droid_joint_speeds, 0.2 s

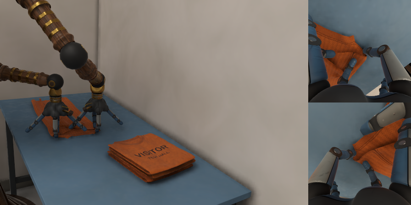R joints 98 51 -127 99 43 -66 -23, 429 -435 824, 3 4 -100, 68 73 5, 35, tips 0 -28 179, 140 0 163, 0 27 179, -146 0 158. L joints -85 17 15 70 -7 -87 109, 249 -311 824, 4 3 -100, -79 -62 -5, 35, tips 0 28 179, 146 0 158, 0 -27 179, -144 0 159. Torso joints 613. Base. Camera -888 -1378 1489, 87 39 -30, 43 -90 7

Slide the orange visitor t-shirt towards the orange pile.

[0.00, 0.00, 0.00, -0.02, 0.00, 0.01, -0.01, 0.81, 0.000, 0.000, 0.000, 0.000, 0.000, 0.000, 0.005, 0.004, 0.000, 0.000, 0.000, 0.000, 0.00, 0.00, 0.00, 0.00, 0.00, 0.00, 0.00, 0.82, 0.000, 0.000, 0.000, 0.000, 0.000, 0.000, 0.000, 0.000, 0.000, 0.000, 0.000, 0.000, 0.000, 0.000, 0.000, 0.00]
